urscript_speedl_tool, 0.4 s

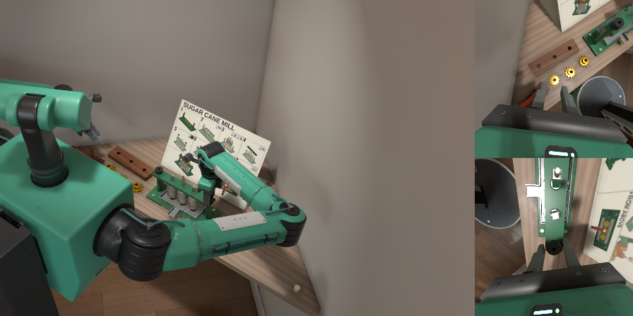R 13 1315 1119, 0 100 0, 35 0 94, 37. L -410 1272 1341, 41 91 9, 21 0 -98, 29. Base. Camera 1443, 6 71 71, 100 -8 0

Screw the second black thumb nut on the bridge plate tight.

speedl(in_tool([-0.001, -0.001, 0.000, -0.01, 0.00, -2.08]), a=5) # right
rq_move(169) # right
speedl(in_tool([0.000, 0.000, 0.000, 0.00, 0.00, 0.00]), a=5) # left
rq_move(188) # left
set_base([0.000, 0.000, 0.000])
